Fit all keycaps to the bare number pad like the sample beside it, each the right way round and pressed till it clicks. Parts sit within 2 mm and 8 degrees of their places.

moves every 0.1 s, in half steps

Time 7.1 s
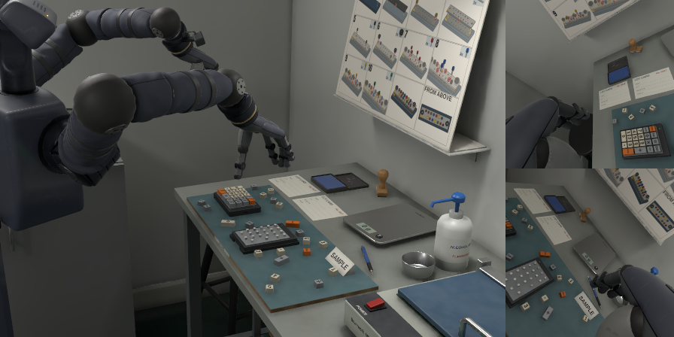C521 R503629586500600500572500570096t515488623i521606624m504606625r487607622l472604602e443571502 L470613668500600500428500430096t515512623i521394624m504394625r487393622l472396602e388576701

hold
Lm500502500
Li498500500m500519499r500511501l500502501
Li496500500m500544485r500542494l502524507
Li495500500m502555462r502563467l506554496
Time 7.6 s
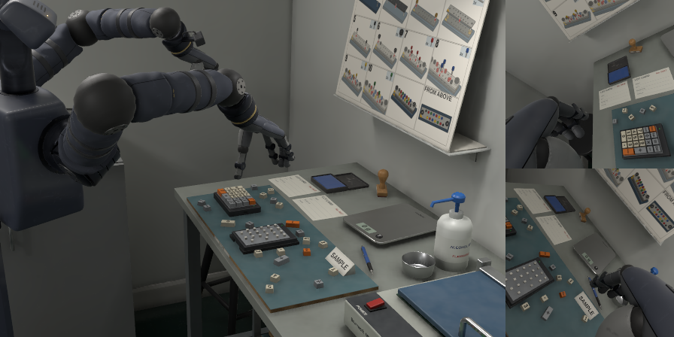C521 R503629586500600500572500570096t515488623i521606624m504606625r487607622l472604602e443571502 L470613668500600500428500430085t515512623i518395624m504429617r487424620l473412608e388576701

Lm502540457r503550448l507561468
Li498500500m502517470l505538455
Lm501504487l501511465
Lm500501494l500500486
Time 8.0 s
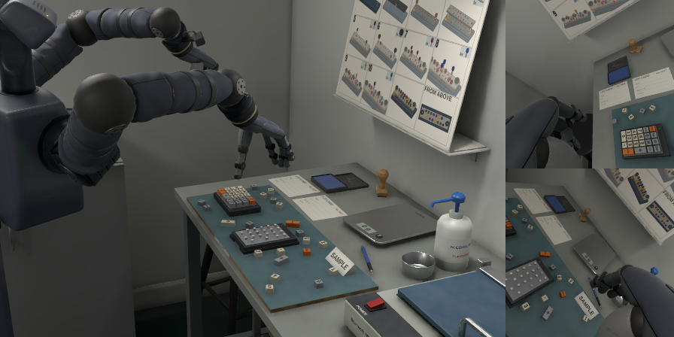C521 R503629586500600500572500570096t515488623i521606624m504606625r487607622l472604602e443571502 L470613668500600500428500430072t515512623i515395624m506456578r490460571l478462564e388576701

Lm500500495r500499495l501500495
Rm500498500 Ll501499497
Ri498500500m500481499r500489501l500498501 Lr500500498l501500498
Ri496500500m500456485r500458494l502476507 Lr500500499l500499499
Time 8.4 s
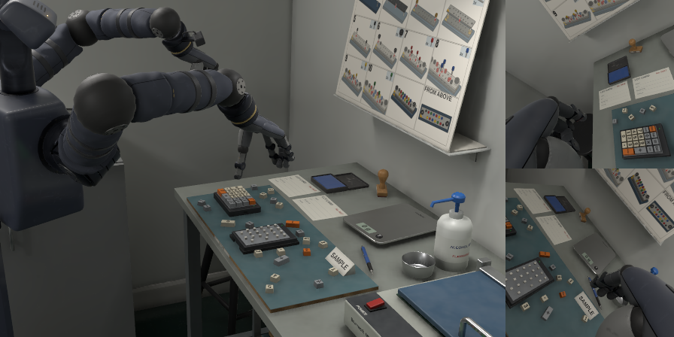C521 R503629586500600500572500570096t515488623i520606624m504593625r487599622l472602603e443571502 L470613668500600500428500430072t515512623i515394624m506456574r490460567l479462560e388576701

Ri495500500m502445462r502437467l506446496
Rm502460457r503450448l507439468
Ri498500500m502483469l505462455
Rl501489465
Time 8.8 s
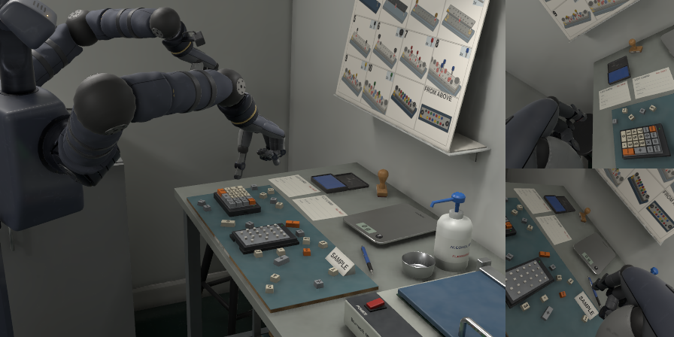C521 R503629586500600500572500570072t515488623i516605624m506544580r490539572l479537570e443571502 L470613668500600500428500430072t515512623i515394624m506456574r490460566l479461560e388576701

Rm500499494l500500486
Rt500501500i500499500m500500496r500501495l500501494 Lt500499500i500501500
R500498500t500509501i500491501 L500498500t500491502i500509502
Rt500513501i500488501 Lt500488501i500512501
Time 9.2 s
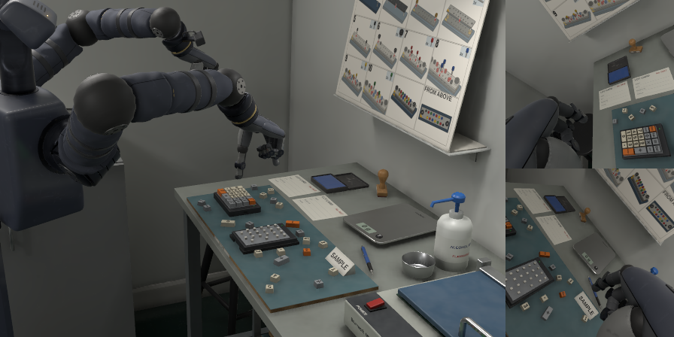C521 R503629586500600500572500570063t515493624i516599625m506544575r490540567l478538560e443571502 L470613668500600500428500430064t515507624i515400625m506456574r490460566l479461560e388576701

R500498500t500515501i500485501 Lt500485501i500515501
Rt500513500i500486500 Lt500489500i500512500
Rt500513500i500487500 Lt500489500i500512500
Rt500513500i500488500 Lt500488500i500512500
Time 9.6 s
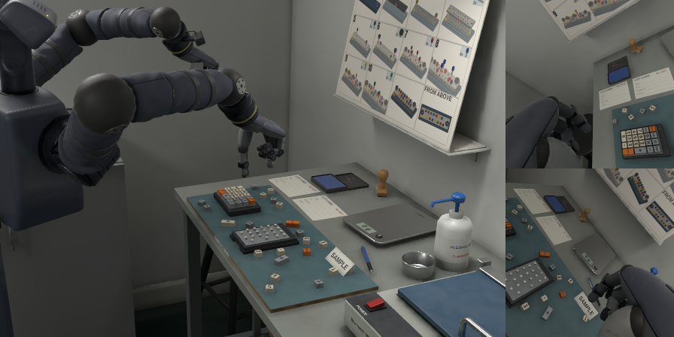C521 R503629586500600500572500570037t515511624i516581625m506544575r490540566l478539560e443571502 L470613668500600500428500430040t515492625i516417625m506456574r490460566l479461560e388576701

Rt500512500i500488500 Lt500489500i500512500
Rt500510500i500488500 Lt500490500i500512500 B501500497
Rt500509500i500490500 Lt500491500i500511500 B503500487
Rt500509500i500496500 L500498500t500491500i500505500 B506500472
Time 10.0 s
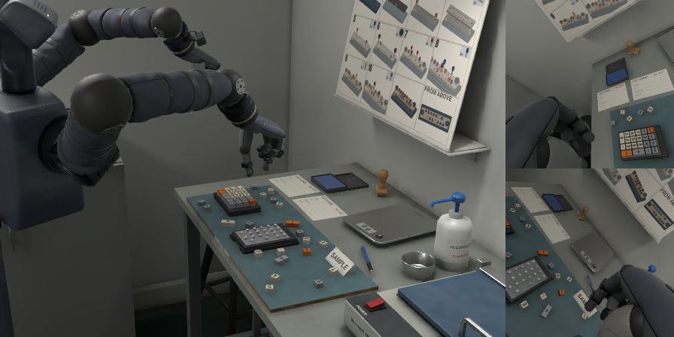C521 R503629584500600500573500568017t515523624i516568625m506544575r490540566l478539560e442571502 L472612667500600500427500432020t515479625i516432626m506456574r490460566l479461560e390576701

R500500498t500503500i499497500 Lt500497500 B509500457
Rt500504500 L502500498i500503499m500500499r500500499l500500499 B512499445
Rt500500499i500498500m500500499r500500499l500501499 L502500496t500497500i500503500m500500501r500501500 B514499436
R500500498t500502500m500500499 Lt500498500i500501500m501500500r500500499 B515499430
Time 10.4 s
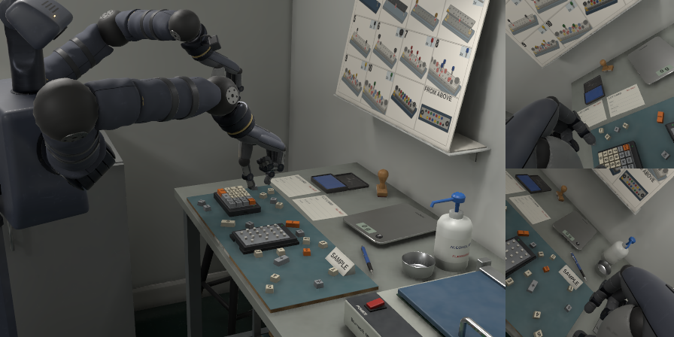C521 R504629564500600500584500555013t515527624i515566625m506544574r490540566l478539559e430571494 L487612651500600500416500445015t515475625i516434625m506457574r490460566l479461559e410576699

R500500498t500501500i500498500 Lt500498499i499500500m500500499 B516499427
Rm500500499r500500499 L500500500t500497500i500501500m499500500r500499500 B516499425
Ri499500500m500500501r500500501l501500501 Lt500498500m499500500 B516499428
Rr500500501 Li500501500m500500499r500500499 B515499434
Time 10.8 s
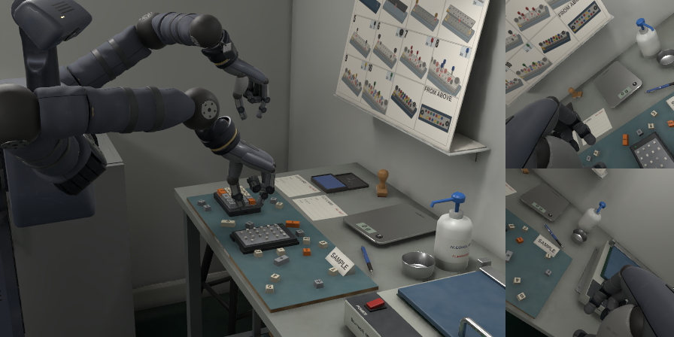C521 R499629538500600500594500535011t515528624i515565626m506543574r490540566l479539559e411571487 L501612627500600500406500465012t515473625i516435625m506457574r490459566l479461559e437576691

Li499500500m500500501r500501500l500500501 B513499442
B510499453
Lt500499500m500500501r500500501 B507500466
R498498502 B504500481
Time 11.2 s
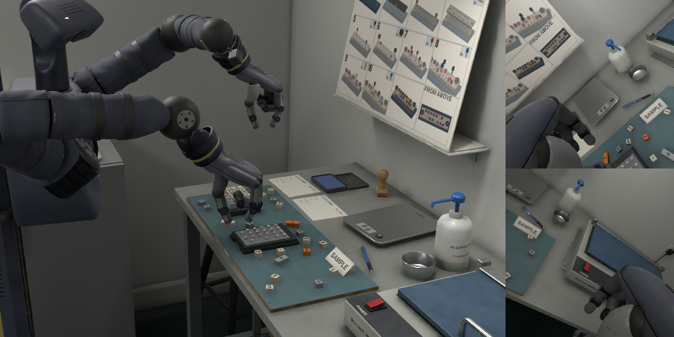C521 R493629524500600500597500523012t515528624i515566626m506543574r490540566l479539560e399571484 L507612612500600500403500477011t516472625i515435625m506457574r490460566l479461560e453576682

R500498504 L498500504
L498500506
hold
hold
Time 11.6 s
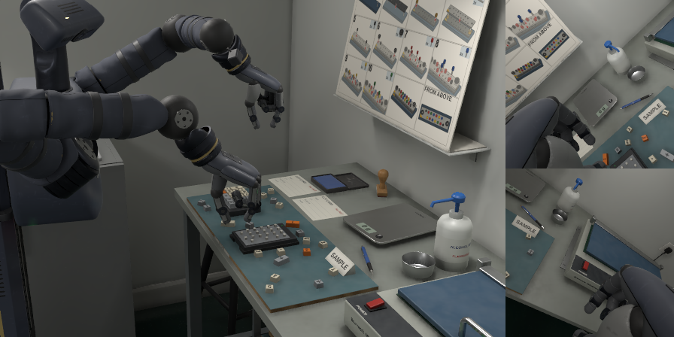C521 R493629524500600500597500523012t515528624i515566626m506543574r490540566l479539560e398571484 L507612612500600500403500477011t516472625i515435625m506457574r490460566l479461560e454576682

hold
hold
R500500500
R502502498502502500500
R503504492506502500500e499522486
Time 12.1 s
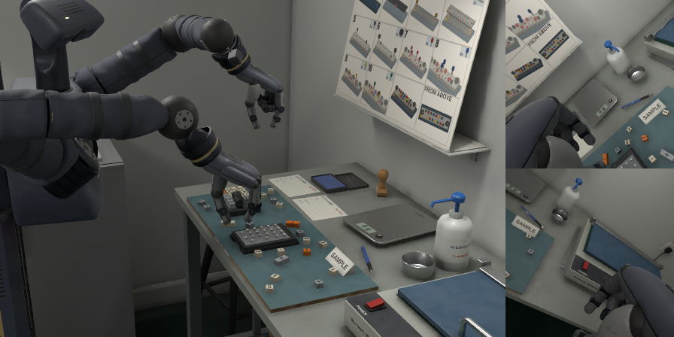C521 R493629524500600501598500522012t515528624i515566626m506543574r490540566l479539560e398571484 L507612612500600500403500477011t516472625i515435625m506457574r490460566l479461560e454576682

R505508486508502500500e501540476
R507514484510504499500e502550472
R511518485512504501500e508558469
R515522489514502501500e516570467
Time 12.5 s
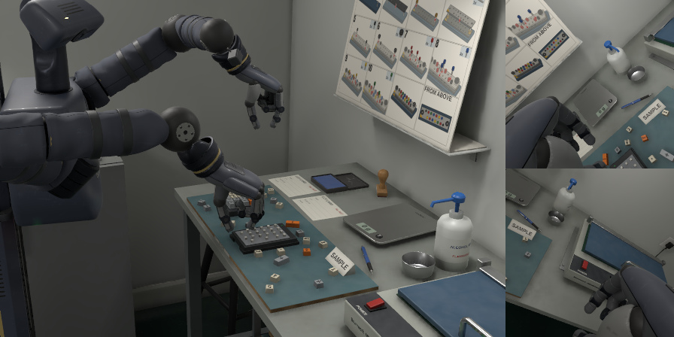C521 R495632521500600508598498520012t515528624i515566626m506543574r490540566l479539560e399582478 L507612612500600500403500477011t516472625i515435625m506457574r490460566l479461560e454576682

R520528495514502501500e524576468
R524534503514500503500e534578472
R529536512512496505500e547580475
R534534524510492505500e557578480
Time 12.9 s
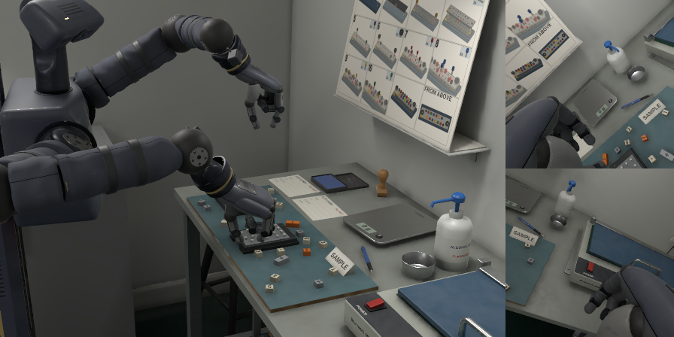C521 R500639522498598519598499520012t515528624i515566626m506543574r490540566l479539560e406598472 L507612612500600500403500477011t516472625i515435625m506457574r490460566l479461560e454576682

R538532534506490506500e567570488
R541528544502488504500e580562497
R541522552498488504500e584550503
R542514556494486502500e585532511
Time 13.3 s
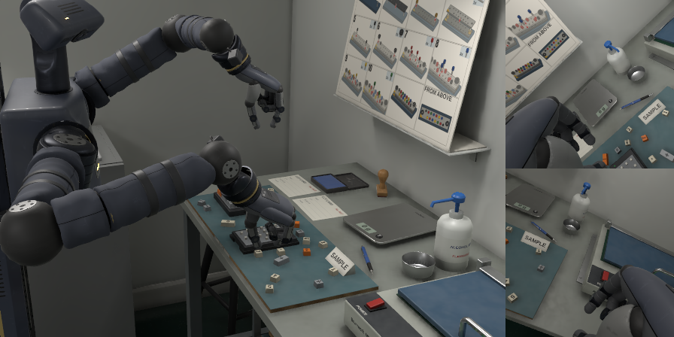C521 R508645531492597521596502529012t515528624i515566626m506543574r490540566l479539560e422612471 L507612612500600500403500477011t516472625i515435625m506457574r490460566l479461560e454576682

R542508556490486503500
R537502554488486501500
R535494548486488499500e574498526 Le500500500
R531490542484488497500e564484528
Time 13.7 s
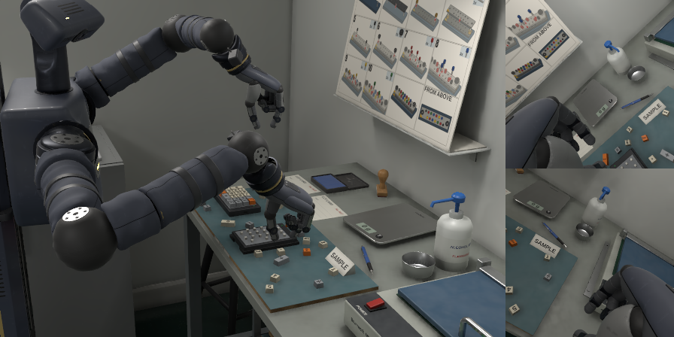C521 R516646541489598514593505537012t515528624i515566626m506543574r490540566l479539560e439615475 L507613612500600500403500477011t516472625i515435625m506457574r490460566l479461560e454576682

R530484538482490495500e560476528
R524484533482492497500e550476525
R517486521486496497500e535482520
R513488515490496497500e525486514
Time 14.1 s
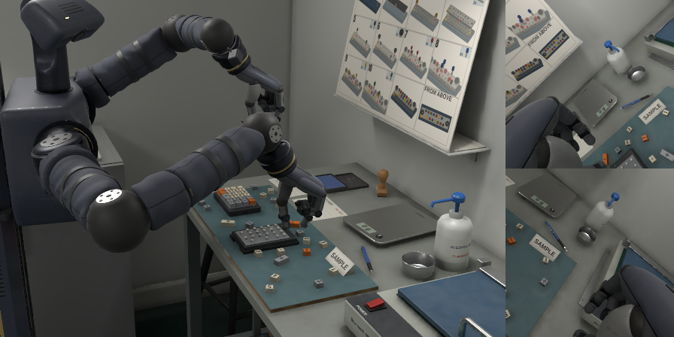C521 R522643548491600499590509542012t515528624i515566626m506543574r490540566l479539560e450610481 L507613612500600500403500477011t516472625i515435625m506457574r490460566l479461560e454576682

R508492507494498498500e515490509
R502496504
hold
hold
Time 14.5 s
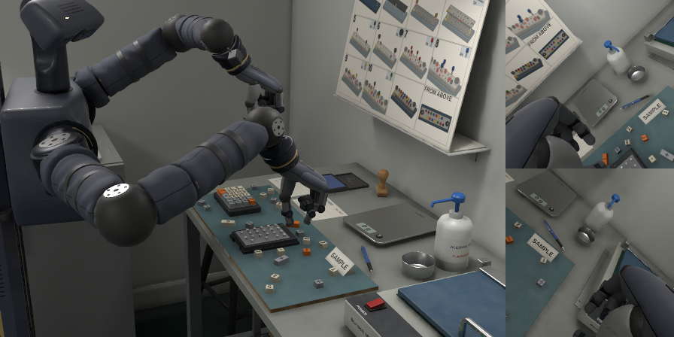C521 R523642549492600496590509543012t515528624i515566626m506543574r490540566l479539560e452609482 L507612612500600500403500477011t516472625i515435625m506457574r490460566l479461560e454576682

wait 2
R500500500 L498500500498500500500
L496502498494500502500
L494506494490500505500e497500508
L490508493485498509500e495496512
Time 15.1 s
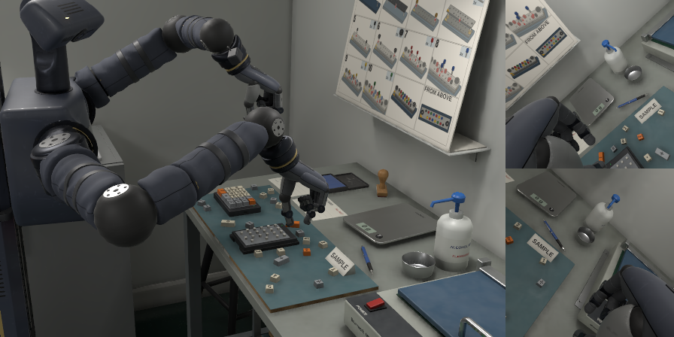C521 R523642549492600496590509543012t515528624i515566626m506543574r490540566l479539560e452609482 L506613611498600496403498477011t516472625i515435625m506457574r490460566l479461560e454576683

L483508489479498511500e493498518
L479510487473496514500e491500525
L475510484467494518500e490500527
L471504480461492520500e490502531
